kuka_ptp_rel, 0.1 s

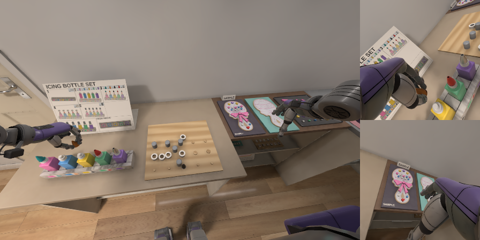R joints 110 104 -110 127 50 -64 61, 332 -450 1062, 0 0 -100, 88 -48 0, 96, tips 15 -12 123, 21 106 124, 4 106 125, -13 107 122. L joints 94 86 -107 105 95 -33 -17, 402 376 997, 0 0 -100, -87 49 -1, 11, tips 15 -34 124, 25 -58 125, 6 -61 126, -10 -43 55. Torso joints 536. Base. Camera 85 -12 1429, 65 -10 -75, -15 -99 0

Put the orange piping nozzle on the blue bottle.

L: PTP_REL {A1 -1.09, A2 1.06, A3 0.03, A4 -2.08, A5 1.80, A6 0.97, A7 -2.37}
L: GRIP(0.0)
